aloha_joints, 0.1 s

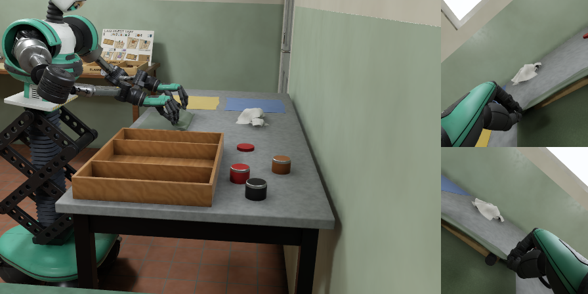R joints 73 52 -93 122 -8 -67 96, 549 -110 876, 54 6 -84, 84 1 54, 0, tips 15 40 125, 21 51 126, 5 49 125, -12 46 121, -28 49 109. L joints 33 41 -50 122 -13 -64 68, 547 105 877, 53 -5 -85, -85 -1 -53, 0, tips 15 -40 125, 22 -52 126, 5 -50 125, -12 -47 122, -28 -49 110. Torso joints 227. Base. Camera 841 -1762 1325, -6 95 -32, 100 8 3
[0.584, 0.717, -0.870, 2.127, -0.232, -1.124, 1.179, 0.00, 0.015, -0.040, 0.125, 0.022, -0.052, 0.126, 0.005, -0.050, 0.125, -0.012, -0.047, 0.122, -0.028, -0.049, 0.110, 1.282, 0.911, -1.622, 2.127, -0.131, -1.169, 1.674, 0.00, 0.015, 0.040, 0.125, 0.021, 0.051, 0.126, 0.005, 0.049, 0.125, -0.012, 0.046, 0.121, -0.028, 0.049, 0.109, 0.227, 0.000, 0.000, 0.000]

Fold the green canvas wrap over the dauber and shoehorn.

[0.572, 0.720, -0.873, 2.132, -0.257, -1.119, 1.190, 0.00, 0.019, -0.075, 0.108, 0.018, -0.031, 0.116, 0.005, -0.041, 0.121, -0.012, -0.047, 0.122, -0.028, -0.049, 0.110, 1.273, 0.915, -1.623, 2.131, -0.147, -1.169, 1.686, 0.00, 0.019, 0.074, 0.107, 0.019, 0.031, 0.117, 0.005, 0.041, 0.120, -0.012, 0.046, 0.121, -0.028, 0.048, 0.109, 0.227, 0.000, 0.000, 0.000]
